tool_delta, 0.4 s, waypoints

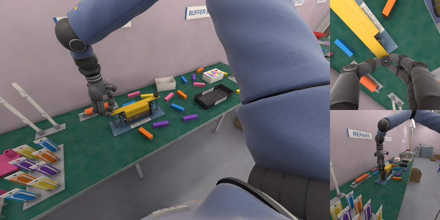R -294 457 457, 0 100 0, -21 0 -98, 20, tips 0 -22 176, 15 21 177, -15 20 177. Base. Camera 1372, 0 71 71, 100 0 0

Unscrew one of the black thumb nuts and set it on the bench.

R499501499500500406485t500520492i500486495m500487495 B500500500
